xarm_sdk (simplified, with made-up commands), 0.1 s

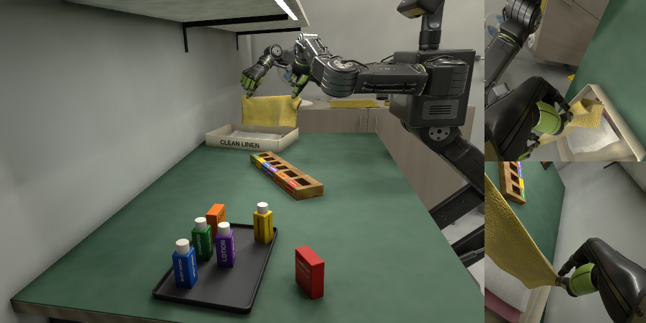R 676 -128 203, 46 0 -89, 27 95 14, 0, tips 15 33 125, 18 46 124, 7 45 63, -10 43 56, -22 42 51. L 480 -65 204, 46 0 -89, 26 96 13, 0, tips 16 -40 122, 16 -56 123, 7 -45 63, -10 -43 56, -22 -42 51. Base. Camera 473 1279 382, 16 -94 -32, -99 -15 -5
right.set_servo_cartesian([675.9, -128.0, 202.6, 171.0, 25.8, 160.1])
right.set_gripper_position(0)
right.move_thumb(15.3, 32.7, 125.0)
right.move_index(17.6, 46.3, 123.8)
right.move_middle(6.7, 45.0, 62.5)
right.move_ring(-10.2, 43.2, 55.8)
right.move_little(-21.9, 41.8, 50.5)
left.set_servo_cartesian([480.1, -65.5, 204.0, 171.5, 25.9, 160.9])
left.set_gripper_position(0)
left.move_thumb(15.8, -40.2, 122.2)
left.move_index(16.4, -55.6, 123.4)
left.move_middle(6.6, -45.2, 62.7)
left.move_ring(-10.2, -43.3, 55.9)
left.move_little(-21.9, -41.9, 51.0)
base.move(0.0, 0.0, 0.0)

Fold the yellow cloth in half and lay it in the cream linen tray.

right.set_servo_cartesian([675.0, -128.4, 202.6, 171.1, 25.8, 160.2])
right.move_thumb(21.4, 81.6, 96.8)
right.move_index(26.5, 8.4, 95.5)
right.move_middle(6.7, 45.0, 62.4)
right.move_ring(-10.3, 43.5, 55.7)
right.move_little(-21.5, 41.8, 50.5)
left.set_servo_cartesian([477.7, -64.7, 203.4, 171.5, 26.0, 160.8])
left.move_thumb(20.7, -76.2, 100.6)
left.move_index(24.5, -18.9, 99.9)
left.move_middle(6.5, -44.4, 63.3)
left.move_ring(-10.5, -43.0, 55.6)
left.move_little(-21.3, -41.1, 51.2)
base.move(37.8, -3.7, -1.6)
